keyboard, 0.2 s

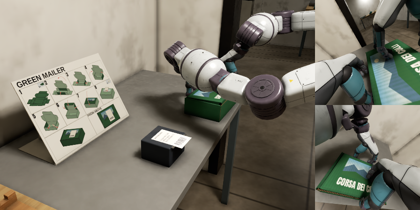R 310 484 1269, 13 98 -14, -70 19 69, 68, tips 22 13 153, 30 104 154, 6 99 154. L 167 546 1321, 11 99 -6, -37 -1 -93, 70, tips 22 -12 153, 30 -103 155, 6 -104 154. Base. Camera 596, 0 42 91, 100 0 0

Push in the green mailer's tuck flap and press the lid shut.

R> d1 r10 w1 z2 middle 0 1 0 L> a6 r21 s4
